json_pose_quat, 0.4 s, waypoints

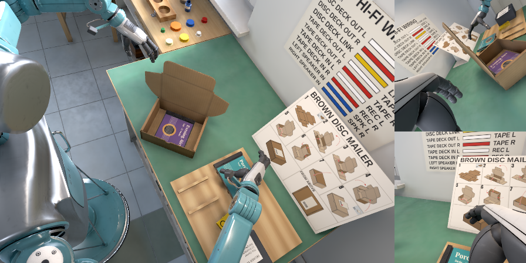R 649 -190 889, 9 66 -74, 100 -5 7, 96, tips 14 -27 114, 21 123 113, 4 122 115. L 502 318 933, 12 -12 -98, -70 69 -18, 80, tips 15 1 125, 21 -94 126, 4 -94 126. Base. Camera 287 -311 1660, 32 33 -89, 87 -46 14
{"right": {"position": [0.649, -0.190, 0.889], "rotation": [0.221, -0.667, -0.653, -0.282], "gripper": 0.096, "thumb": [0.014, -0.027, 0.114], "index": [0.021, 0.123, 0.113], "middle": [0.004, 0.122, 0.115]}, "left": {"position": [0.502, 0.318, 0.933], "rotation": [0.034, -0.384, 0.919, -0.082], "gripper": 0.080, "thumb": [0.015, 0.001, 0.125], "index": [0.021, -0.094, 0.126], "middle": [0.004, -0.094, 0.126]}, "base": [0.000, 0.000, 0.000]}

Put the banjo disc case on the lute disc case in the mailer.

{"right": {"position": [0.648, -0.190, 0.868], "thumb": [0.015, -0.029, 0.113]}}
